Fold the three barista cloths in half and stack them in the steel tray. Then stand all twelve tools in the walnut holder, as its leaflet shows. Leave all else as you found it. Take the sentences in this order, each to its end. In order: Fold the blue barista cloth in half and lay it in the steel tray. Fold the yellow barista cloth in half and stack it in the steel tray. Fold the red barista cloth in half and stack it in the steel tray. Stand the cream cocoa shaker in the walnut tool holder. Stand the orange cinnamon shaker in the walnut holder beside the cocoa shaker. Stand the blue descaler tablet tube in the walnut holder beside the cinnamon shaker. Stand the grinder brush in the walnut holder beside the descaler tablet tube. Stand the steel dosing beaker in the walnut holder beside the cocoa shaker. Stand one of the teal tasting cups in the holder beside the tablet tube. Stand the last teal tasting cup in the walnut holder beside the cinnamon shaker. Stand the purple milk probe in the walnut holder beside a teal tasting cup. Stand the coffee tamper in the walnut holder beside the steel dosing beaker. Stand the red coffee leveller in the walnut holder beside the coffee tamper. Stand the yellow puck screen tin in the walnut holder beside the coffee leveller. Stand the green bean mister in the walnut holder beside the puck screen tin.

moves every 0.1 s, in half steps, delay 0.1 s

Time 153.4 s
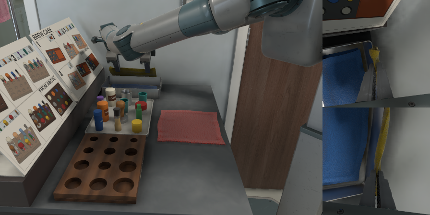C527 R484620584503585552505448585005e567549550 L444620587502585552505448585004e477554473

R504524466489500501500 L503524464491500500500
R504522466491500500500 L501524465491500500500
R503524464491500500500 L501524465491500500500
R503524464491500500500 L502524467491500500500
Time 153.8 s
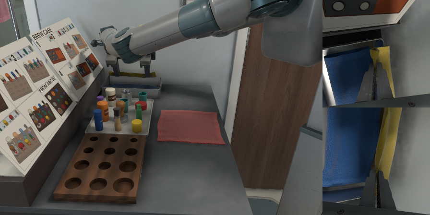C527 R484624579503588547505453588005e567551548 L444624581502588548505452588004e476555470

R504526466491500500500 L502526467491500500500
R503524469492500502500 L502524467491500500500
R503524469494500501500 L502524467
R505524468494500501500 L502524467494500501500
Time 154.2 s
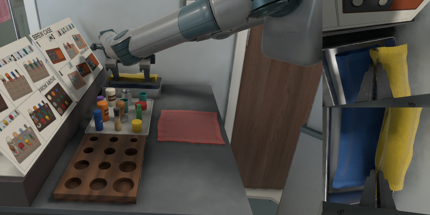C527 R483629573502590543505457590005e567553546 L444629576502590544505456590004e475557467

R504522466491500500500 L501522465491500500500
R503520464491500500500 L500518463489500501500
R502516462489500501500 L500514463489500501500
R503512464491500500500 L502514462489500501500
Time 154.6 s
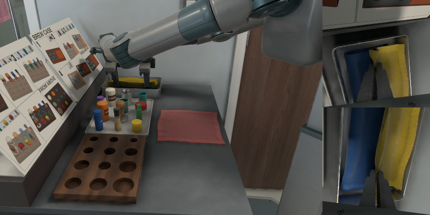C527 R483633568502592540505460592005e566555543 L444633570502592540505460592004e475558464

R505510468491500500500 L502510467491500500500
R505506472 L503508473
R504506477494500501500 L502504478496500500500
R505502484 L502504483496500500500
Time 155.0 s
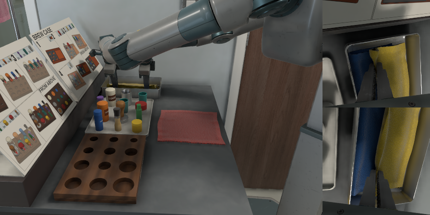C527 R483635563502593536505464593005e566556542 L444635565502593536505464593004e474558462

R504500491
hold
hold
L502496499498500501500
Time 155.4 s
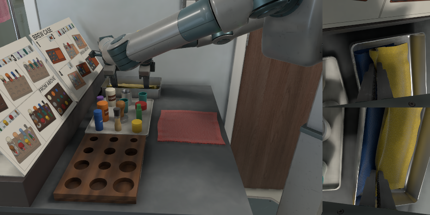C527 R483636561502594535505465594005e566556542 L443636563502594535505465594004e474559461

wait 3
R506500499 L503498501
R507504501497500499500 L504500503498500501500
R506506503 L505504504
R507506508 L504504507
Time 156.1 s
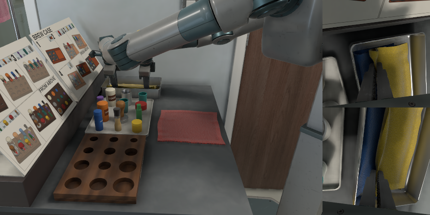C527 R483636561502594534505466594005e566556542 L444636564502594534505466594004e474558462

R506504511 L503504510498498501500
R506500515500498500500 L502500512
R506498519500496500500 L503500514498496501500
R506498519 L503498514
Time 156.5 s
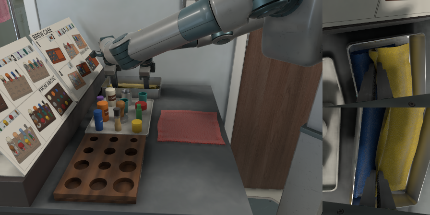C527 R484637564502594534504466594005e567556542 L444637566502594534504466594004e475558465

R506498519 L503498514
R504498516498498501500 L502496512500496500500
R503496514 L501496511
R504498511500496500500 L503496510
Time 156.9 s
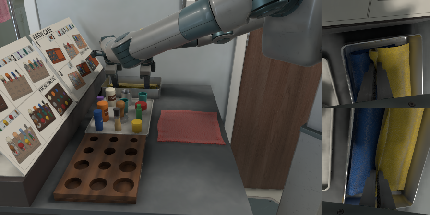C527 R484637567501594534503466594005e567556544 L444637568501594534502466594004e476558468

R505498509
R507498508 L503498505
L501498502498498501500
L503498501
